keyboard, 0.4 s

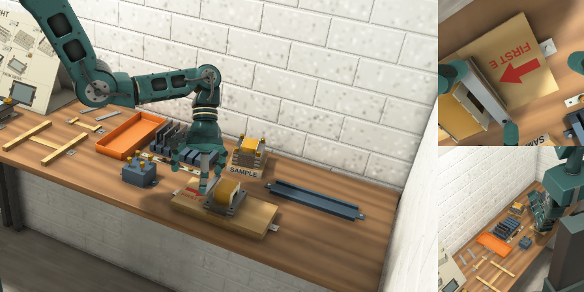R 19 709 1020, -1 100 0, -11 0 99, 104, tips 0 -56 151, 61 35 153, -47 27 153. Base. Camera 794, 5 52 85, 100 -9 0

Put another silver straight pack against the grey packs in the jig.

> d3 f2 s1 i1 j1 x15
